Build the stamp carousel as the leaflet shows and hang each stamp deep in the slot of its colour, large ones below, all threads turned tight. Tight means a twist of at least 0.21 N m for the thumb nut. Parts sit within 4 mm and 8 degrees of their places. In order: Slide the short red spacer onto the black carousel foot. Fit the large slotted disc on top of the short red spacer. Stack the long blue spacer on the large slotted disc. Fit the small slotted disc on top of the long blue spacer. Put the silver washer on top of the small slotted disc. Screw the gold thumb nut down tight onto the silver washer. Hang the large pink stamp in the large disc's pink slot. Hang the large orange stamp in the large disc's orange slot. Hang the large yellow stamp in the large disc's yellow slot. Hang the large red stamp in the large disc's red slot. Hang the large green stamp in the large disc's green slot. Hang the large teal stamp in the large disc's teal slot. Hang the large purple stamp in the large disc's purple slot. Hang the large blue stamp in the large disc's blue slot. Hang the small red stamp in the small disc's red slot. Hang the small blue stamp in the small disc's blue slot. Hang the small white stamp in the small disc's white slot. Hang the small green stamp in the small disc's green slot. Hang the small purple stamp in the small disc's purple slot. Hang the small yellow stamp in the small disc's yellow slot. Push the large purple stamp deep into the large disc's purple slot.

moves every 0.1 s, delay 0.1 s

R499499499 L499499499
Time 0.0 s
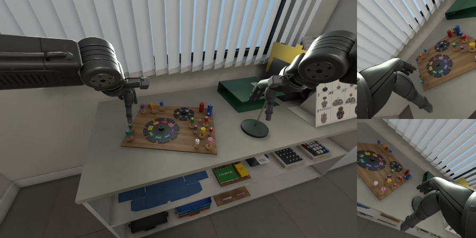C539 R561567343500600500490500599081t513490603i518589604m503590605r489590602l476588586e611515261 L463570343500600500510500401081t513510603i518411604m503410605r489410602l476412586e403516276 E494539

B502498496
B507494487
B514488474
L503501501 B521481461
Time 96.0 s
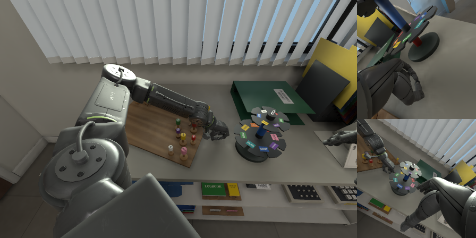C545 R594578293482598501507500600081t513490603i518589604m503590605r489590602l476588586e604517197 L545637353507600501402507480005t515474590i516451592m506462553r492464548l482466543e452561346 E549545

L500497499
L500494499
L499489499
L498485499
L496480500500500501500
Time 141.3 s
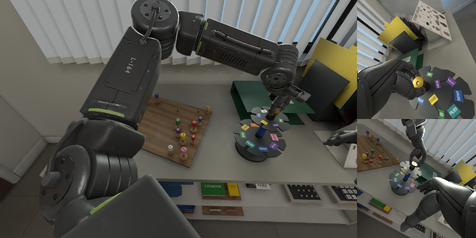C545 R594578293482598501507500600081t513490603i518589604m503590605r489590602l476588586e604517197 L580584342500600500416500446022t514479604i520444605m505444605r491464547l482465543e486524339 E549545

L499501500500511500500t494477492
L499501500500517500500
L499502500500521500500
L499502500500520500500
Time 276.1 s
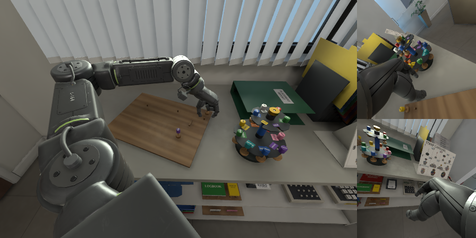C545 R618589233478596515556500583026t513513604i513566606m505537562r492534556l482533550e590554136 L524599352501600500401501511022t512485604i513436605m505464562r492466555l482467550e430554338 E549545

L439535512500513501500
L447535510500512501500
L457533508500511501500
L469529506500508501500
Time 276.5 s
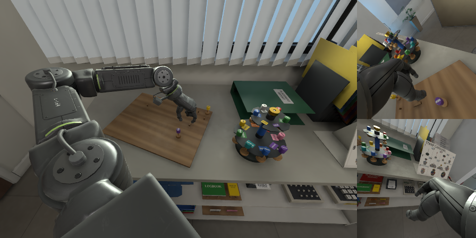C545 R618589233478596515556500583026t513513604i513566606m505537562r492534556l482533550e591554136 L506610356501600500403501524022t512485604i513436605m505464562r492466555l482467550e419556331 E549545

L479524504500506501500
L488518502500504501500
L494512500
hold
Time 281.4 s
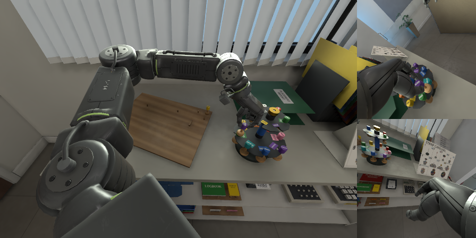C545 R618589233478597515556500583026t513513604i513566606m505537562r492534556l482533550e590554136 L556590331499600500405499531006t513474604i513449605m506463556r492465550l482466546e459548348 E549545

L558485468
L558494480
L551502493e551498492
L539506502e537502493
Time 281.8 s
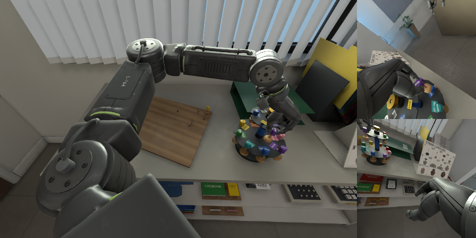C545 R618589233478596515556500583026t513513604i513566606m505537562r492534556l482533550e590554136 L574586321499600500405499531006t513474604i513449606m506463556r492465550l482466546e478544347 E549545

L526507507e523503495
L514505507
L506503505
hold
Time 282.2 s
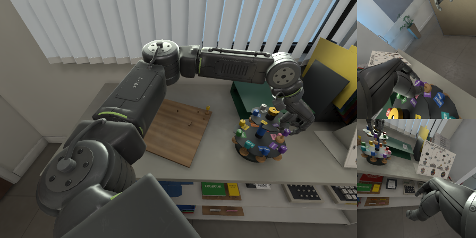C545 R618589233478596515556500583026t513513604i513566606m505537562r492534556l482533550e590554136 L582588323499600500405499531006t513474604i513449606m506463556r492465550l482466546e487545345 E549545

hold
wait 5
L498499501
hold
hold
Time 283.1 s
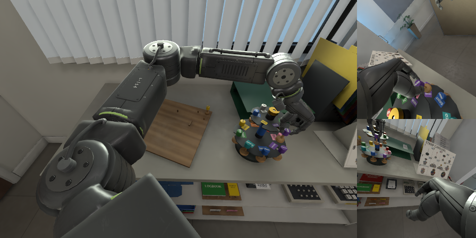C545 R618589233478596515556500583026t513513604i513566606m505537562r492534556l482533550e590554136 L583588323500600500405500531006t513474604i513449606m506463556r492465550l482466546e488545345 E549545

hold
hold
L497500507499500499500
L496500515498500498500
L496501520
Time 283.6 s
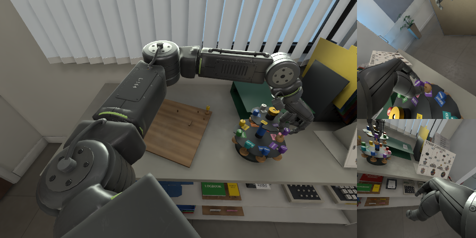C545 R618589233478596515556500583026t513513604i513566606m505537562r492534556l482533550e590554136 L582588325500600499405501531006t513474604i513449606m506463556r492465550l482466546e487546346 E549545

L496501519
L496501515
L497502510
L498502505
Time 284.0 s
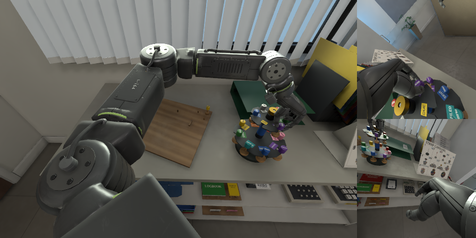C545 R618589233478596515556500583026t513513604i513566606m505537562r492534556l482533550e590554136 L582588330501600498405502531006t513474604i513449606m506463556r492465550l482466546e485547346 E549545

L499502503
L499501501
hold
hold
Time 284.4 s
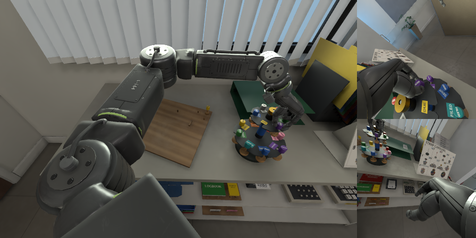C545 R618589233478596515556500583026t513513604i513566606m505537562r492534556l482533550e590554136 L581589331501600498405502531006t513474604i513449605m506463556r492465550l482466546e485548346 E549545

Lt500496499i501504499
L499499500t500499500i500501500
Lt500501500i500499500
L499496500t500502500i500498500
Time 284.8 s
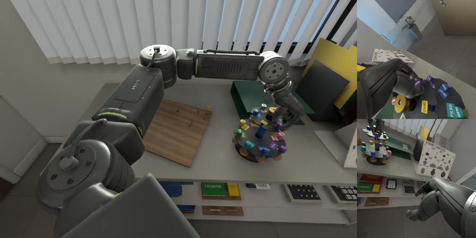C545 R618589233478596515556500583026t513513604i513566606m505537562r492534556l482533550e590554136 L581589331501600498405502531007t513475605i513448606m506463556r492465550l482466546e485548346 E549545

L498486500500499499500t500502500i500498500
L495474502500497500500t500503500i499497500
L482467509500496500500t500508500i499491500m500500502r500500502l500500501e484483501
L466466518500495500500t500508500i500490500m500500504l500501502
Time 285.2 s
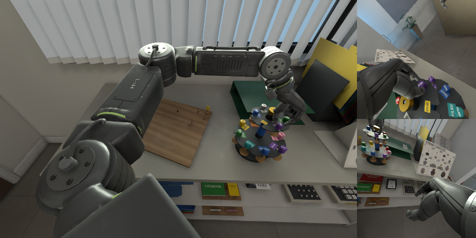C545 R618589233478596515556500583026t513513604i513566606m505537562r492534556l482533550e590554136 L581585331502600498405502530011t513478605i513445606m506463556r492465550l482466546e485546346 E549545

L452475526500495500500m500500504r500500503l500501503
L442485531500495500500m500500504l501501502
L439496536500496501500
L439505538500496501500r500500502l500500501
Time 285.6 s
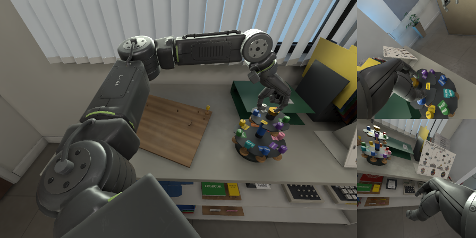C545 R618589233478596515556500583026t513513604i513566606m505537562r492534556l482533550e590554136 L567577339502600499403502524022t513485605i513436606m506463561r492465553l482467549e473543347 E549545

L444513542500496501500l500500501e451511498
L449520545500495501500
L456527549501495501500r500501501
L463533551501495501500
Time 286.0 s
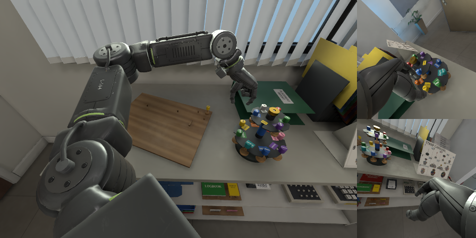C545 R618589233478596515556500583026t513513604i513566606m505537562r492534556l482533550e590554136 L551581352502600499402502520023t513485605i513436606m506463562r492465555l482467550e457547347 E549545

L471538553501495501500
L478541554500495501500
L483543554501495501500
L487545554501495501500
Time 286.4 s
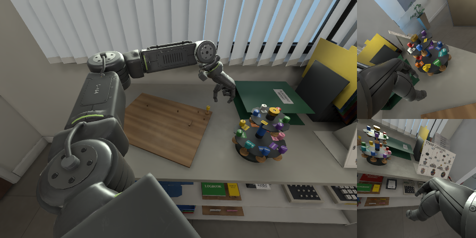C545 R618589233478596515556500583026t513513604i513566606m505537562r492534556l482533550e590554136 L542593368501600499401501515023t513485605i513436606m506463562r492466556l482467550e451552346 E549545

L490546554501495501500e519513504
L492546552501495501500
L493543547
L495537540502496500500
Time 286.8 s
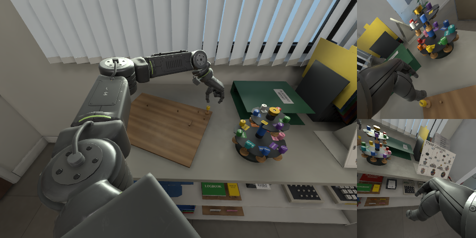C545 R618589233478597515556500583026t513513604i513566606m505537562r492534556l482533550e590554136 L539607385500600498400500510023t513485605i513436606m506463562r492466556l482467550e455556347 E549545

L496530531
L497522522502497500500
L498515514
L499510508
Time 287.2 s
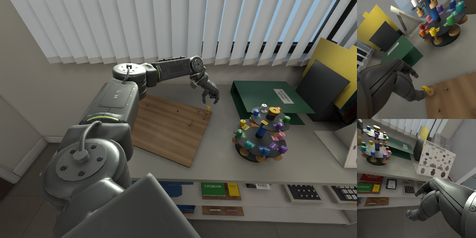C545 R618589233478597515556500583026t513513604i513566606m505537562r492534556l482533550e590554136 L538616395500600499400500507023t513485605i513436606m506463562r492466556l482467550e462561348 E549545

hold
hold
L499500500500500500500
hold
hold
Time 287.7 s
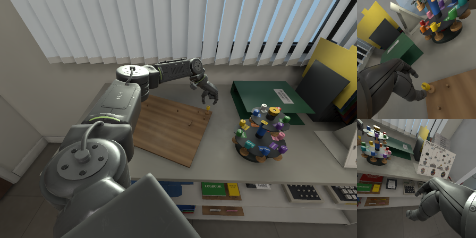C545 R618589233478596515556500583026t513513604i513566606m505537562r492534556l482533550e590554136 L538618396500600500400500506023t513485605i513436606m506463562r492466556l482467550e464562348 E549545

hold
hold
hold
L500499499
L500499498
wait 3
L500511499t500497500i500504500
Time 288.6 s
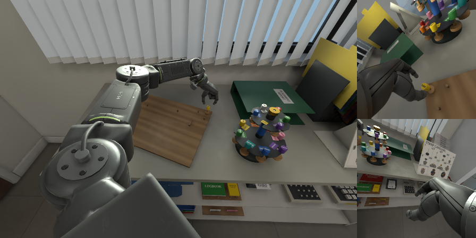C545 R618589233478596515556500583026t513513604i513566606m505537562r492534556l482533550e590554136 L538618396500600500400500506023t513485605i513436606m506463562r492466556l482467550e464562348 E549545

L500521499t500495500i500506500
L500523499t500495500i500506500
L500517499t500495500i500507500
L499509499t500496500i500507500
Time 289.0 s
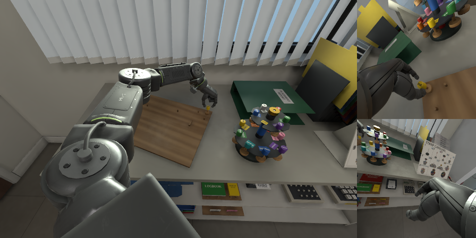C545 R618589233478596515556500583026t513513604i513566606m505537562r492534556l482533550e590554136 L538624396500600500400500506016t513481605i513442606m506463562r492466556l482467550e465564348 E549545

Lt500495500i500507500
Lt500495500i501507500
Lt500495500i501507500
Lt500499500i501504499
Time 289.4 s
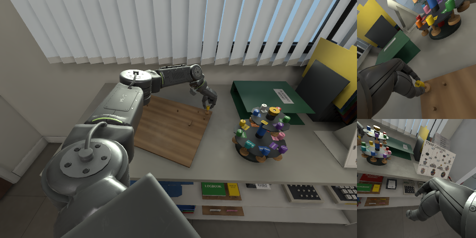C545 R618589233478596515556500583026t513513604i513566606m505537562r492534556l482533550e590554136 L538625396500600500400500506008t513476605i513449606m506463562r492466556l482467550e465565348 E549545

Lt500495498i501507497m499500499r500500499
Lt501493498i501507497m500500497r500500497l500500498
Lt501490498i501508498
Lt501491498m500500497l501500498
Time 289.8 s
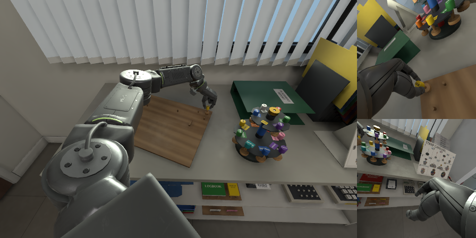C545 R618589233478596515556500583026t513513604i513566606m505537562r492534556l482533550e590554136 L538625396500600500400500506007t513476605i514451606m505463560r492466554l482467549e465565348 E549545

Lm500500497r500500498l501499498
L499497498
L499485491500504500500
L498471480500507500500i501509497m500500499r500499498l500500499
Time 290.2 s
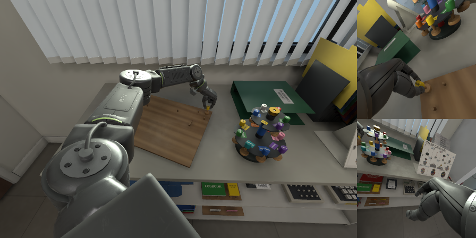C545 R618589233478596515556500583026t513513604i513566606m505537562r492534556l482533550e590554136 L538625396500600500400500506006t513475605i514450606m506463557r492466552l483466546e465565348 E549545

L496462463500510500500e472479500
L494461448500512500500
L493463438500513500500
L495465432499513500500
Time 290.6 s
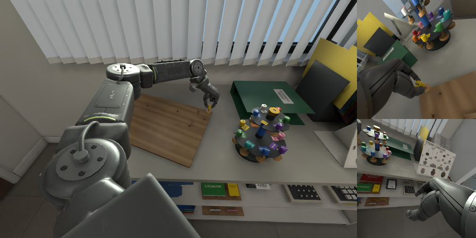C545 R618589233478596515556500583026t513513604i513566606m505537562r492534556l482533550e590554136 L537615385500600501401500517006t513476605i513451606m506463556r492465550l482467546e458560347 E549545

L500465431499513500500
L506464431499513500500
L514464433499513500500
Re501501501 L522464435499513500500e509487502
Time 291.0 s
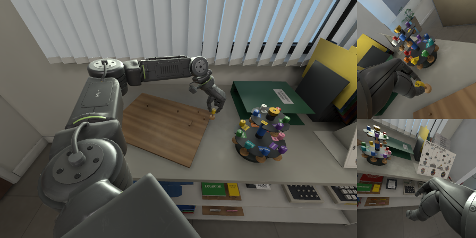C545 R618589233478596515556500583026t513513604i513566606m505537562r492534556l482533550e590554136 L538604365500600501405500530006t513476605i513451606m506463556r492465550l482467546e448556346 E549545

L530464439499513500500
L537465442499513500500
L544468445499513500500
L547472448499513500500
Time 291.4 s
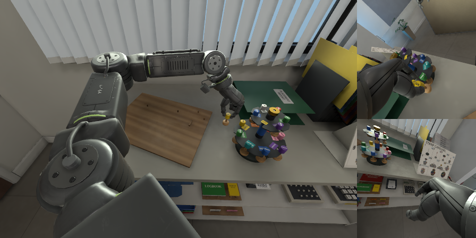C545 R618589233478596515556500583026t513513604i513566606m505537562r492534556l482533550e590554136 L547593346500600501409500542006t513476605i513451606m506463556r492465550l482467546e452552347 E549545

L545480456499511500500e550488503
L539488464499509500500
L528496475500506499500
L519499485500504499500
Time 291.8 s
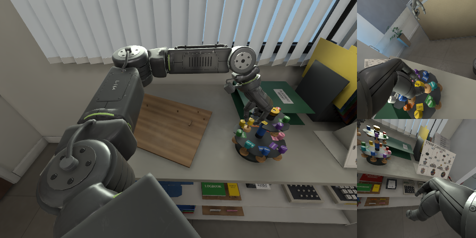C545 R618589233478596515556500583026t513513604i513566606m505537562r492534556l482533550e590554136 L561588333499600500415499553006t513476605i513451606m506463556r492465550l482467546e467549348 E549545

L510501492
hold
hold
hold
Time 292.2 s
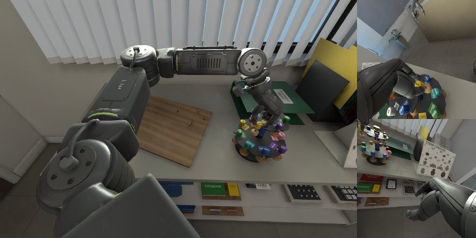C545 R618589233478596515556500583026t513513604i513566606m505537562r492534556l482533550e590554136 L564588330500600500416500555006t513476605i513451606m506463556r492465550l482467546e472549348 E549545

hold
L505499504
L511499507
L514499510499500500500
L514500510
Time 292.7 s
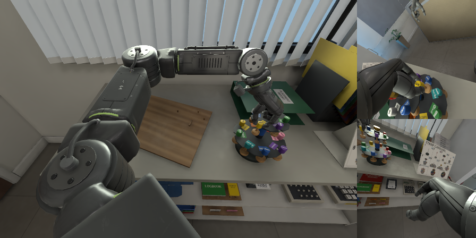C545 R618589233478596515556500583026t513513604i513566606m505537562r492534556l482533550e590554136 L566588331500600500416500555006t513476605i513451606m506463556r492465550l482467546e474549348 E549545

L511501508
L507502506
L503502503
L501502502
